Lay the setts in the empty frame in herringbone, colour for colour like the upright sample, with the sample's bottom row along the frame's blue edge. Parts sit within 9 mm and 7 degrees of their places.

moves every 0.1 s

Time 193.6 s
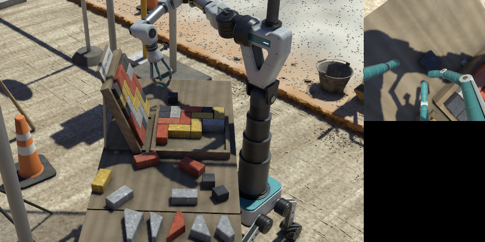C535 R483833806521598498531492405051t500435699i513508699m487507699e513738880

R508499509500484521500
R502498515499478511500
R494498524499470504500e526495511
R489499531499463501500e526496511
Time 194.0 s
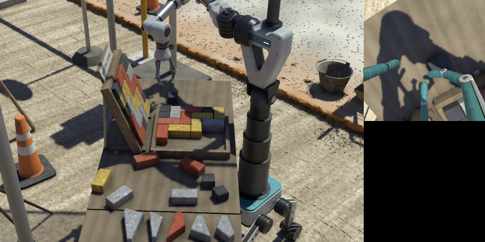C535 R483833809503600500548499412051t500435699i513508699m487507699e522735885

R487499536499458501500e527496510
R487499538499456501500e525495508
R488500538499455500500e523496507
R487501537499455500500e522497507
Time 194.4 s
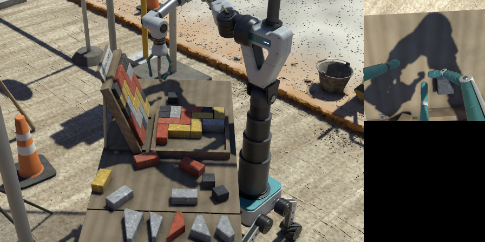C535 R478833822502600500585498448051t500435699i513508699m487507699e531733888

R487501537499455501500e518498504
R487501537499455501500e518499505
R487501537500454501500e516500505
R487501537500454501500e512502503
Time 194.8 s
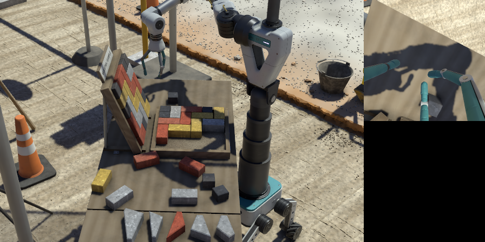C535 R474834835502600500600498496051t500435699i513508699m487507699e537732889

R487501537500454501500e511503503
R487502537500455501500e511502503
R487501538500455501500e508504502
R487501538500454501500e507505502
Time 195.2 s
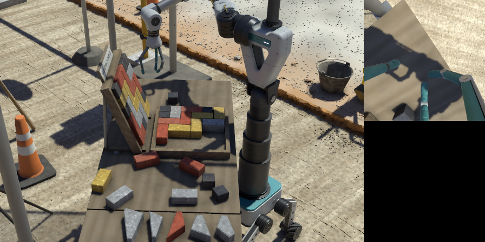C535 R469834847501600500589499545051t500435699i513508699m487507699e541733890

R487501537500454501500e506505502
R487502537500454500500e504507502
R487501537500455500500e500509501
R486501537500455500500
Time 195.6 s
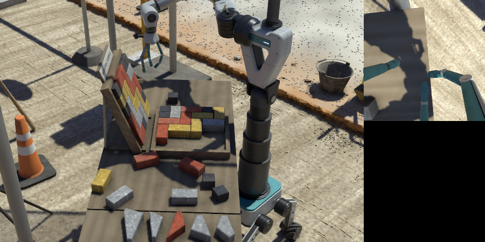C535 R465835858501600500561499579051t500435699i513508699m487507699e543735891

R486501537500455501500
R487501535500456501500
R489501531500461501500e496508500
R491500525500468501500e496509500
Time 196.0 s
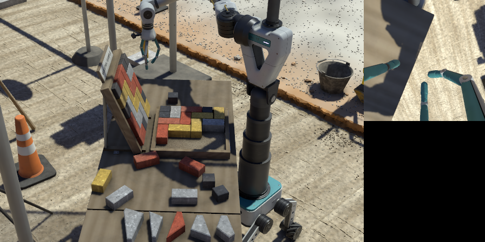C535 R460836872501600500510500599051t500435699i513508699m487507699e544736891

R494500516501479501500e496508500
hold
R500499502501496500500
hold
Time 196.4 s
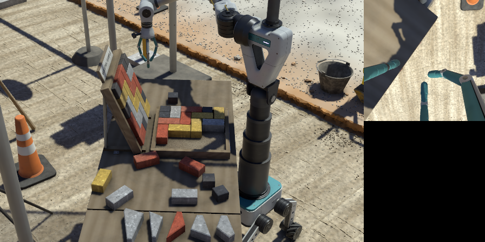C535 R458836876500600500492500600051t500435699i513508699m487507699e544738891

hold
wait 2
R500498498
R499498497
hold
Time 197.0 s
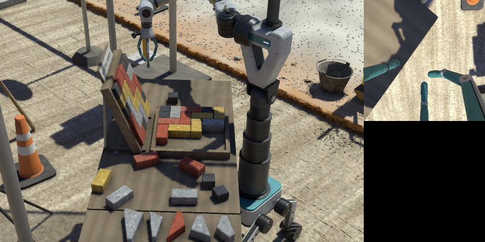C535 R458836876500600500492500600051t500435699i513508699m487507699e543738891

hold
hold
hold
B501502500
B504509498
